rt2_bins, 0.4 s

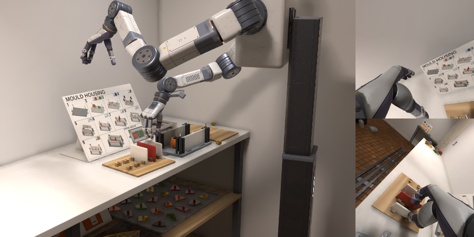R 497 -19 112, 0 0 -100, 32 95 1, 23, tips 15 28 124, 24 66 125, 6 66 125, -10 40 66, -22 39 59. L 670 100 428, 0 0 -100, -100 5 0, 96, tips 15 12 123, 21 -106 124, 4 -106 125, -13 -107 122, -28 -104 102. Base. Camera -283 1721 666, 35 -90 -25, -93 -36 0

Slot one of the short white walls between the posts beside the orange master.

0 129 127 100 128 128 128 208 128 132 128 128 124 129 128 125 128 128 128 128 128 128 128 128 128 128 128 128 128 0 128 128 128 128 128 128 128 128 128 128 128 128 128 128 128 128 128 128
